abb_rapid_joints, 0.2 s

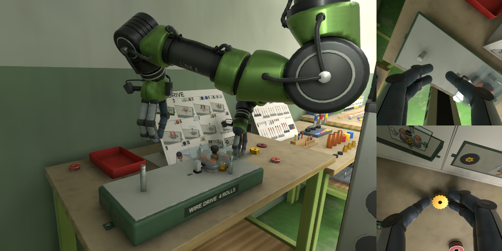R joints 22 -12 91 34 -100 59, 336 -257 18, 0 0 -100, 15 -99 0, 31, tips 0 -25 145, 12 24 146, -12 24 147. L joints 12 -19 126 41 -100 104, 349 206 193, 0 0 -100, 28 -96 0, 22, tips 0 20 146, 12 -19 146, -12 -20 147. Torso joints 828. Base. Camera -65 609 360, 59 -77 -24, -79 -62 3
T_ROB_R: MoveAbsJ [21.7,-12.2,90.9,34.1,-99.6,59.0], vmax, fine, tool0;
T_ROB_R: g_MoveTo 31.5;
T_ROB_R: Set_thumb [0.0,-24.7,145.5];
T_ROB_R: Set_index [11.5,24.1,146.3];
T_ROB_R: Set_middle [-11.5,23.7,146.7];
T_ROB_L: MoveAbsJ [11.9,-18.7,125.7,40.5,-100.3,104.4], vmax, fine, tool0;
T_ROB_L: g_MoveTo 22.2;
T_ROB_L: Set_thumb [0.0,20.0,145.6];
T_ROB_L: Set_index [11.5,-19.1,146.3];
T_ROB_L: Set_middle [-11.5,-19.6,146.9];
Set_torso [828.0];
Set_base [0.0,0.0,0.0];

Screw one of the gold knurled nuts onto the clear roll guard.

T_ROB_R: g_MoveTo 23.0;
T_ROB_R: Set_thumb [0.0,-19.7,145.5];
T_ROB_R: Set_index [11.5,20.1,146.3];
T_ROB_R: Set_middle [-11.5,18.7,146.7];
T_ROB_L: g_MoveTo 21.8;
T_ROB_L: Set_thumb [0.0,19.9,145.6];
T_ROB_L: Set_index [11.5,-18.8,146.7];
T_ROB_L: Set_middle [-11.5,-19.5,146.9];
